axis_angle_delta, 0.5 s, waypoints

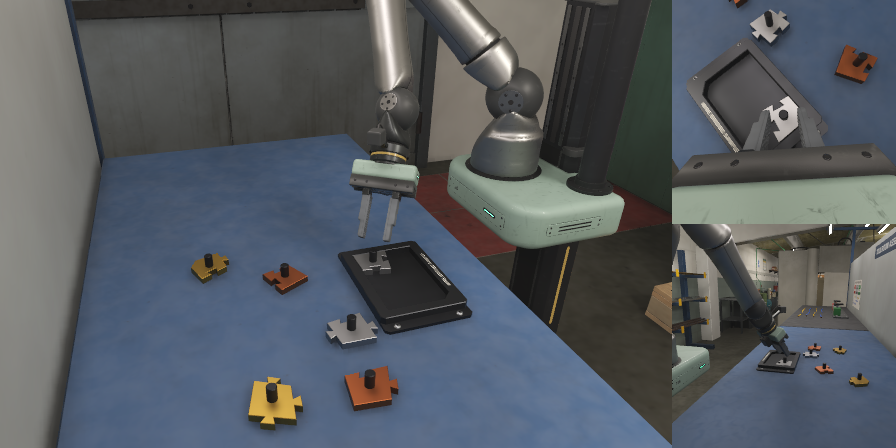R 432 207 68, 35 48 -80, 81 -59 0, 33. Base. Camera 748 951 517, -28 -84 -47, -95 31 0

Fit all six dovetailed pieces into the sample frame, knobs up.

position: 12.6 14.5 0.8; rotation: 0.36 -0.32 -0.88 9.5
base: 0.0 0.0 0.0
